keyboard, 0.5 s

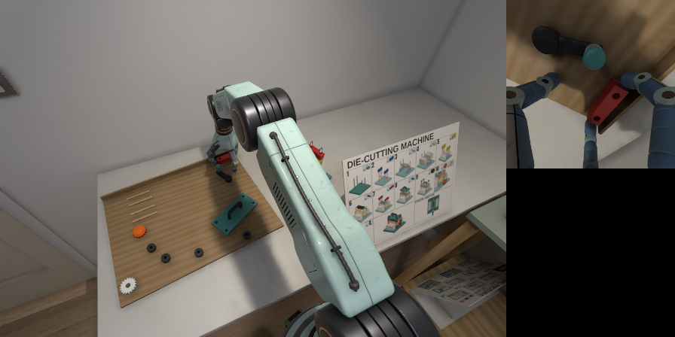R -98 695 666, 1 100 0, -53 1 85, 86, tips 0 -51 147, 44 26 147, -44 25 147. Base. Head -39 48. Camera 721, 0 74 67, 100 0 0

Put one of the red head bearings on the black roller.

> f1 x10 thumb 0 5 0 index -4 -3 0 middle 5 -2 0
